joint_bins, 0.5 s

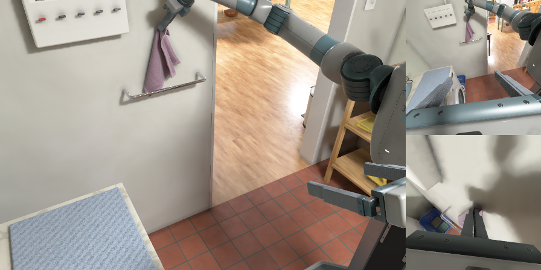R joints 61 100 -40 70 -115 76 31, 381 -994 1312, 32 -58 -75, -87 -48 1, 4. L joints 62 30 -24 128 -75 85 -4, 443 27 1332, -4 -86 -51, -100 7 -3, 128. Torso joints 820. Camera 891 293 1763, -39 -71 -59, -88 48 0

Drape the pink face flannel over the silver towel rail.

117 138 69 145 150 77 155 0 128 128 128 128 128 128 128 255 128
